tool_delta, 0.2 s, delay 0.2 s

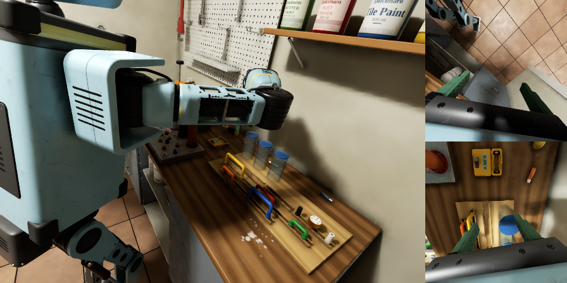R 188 365 798, 0 100 0, 73 1 68, 77. L -689 339 914, 1 100 0, -91 1 42, 110. Base. Camera 538, 6 50 86, 99 -12 0

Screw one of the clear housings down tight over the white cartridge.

R469527502500500493500 L500500500 B500500500
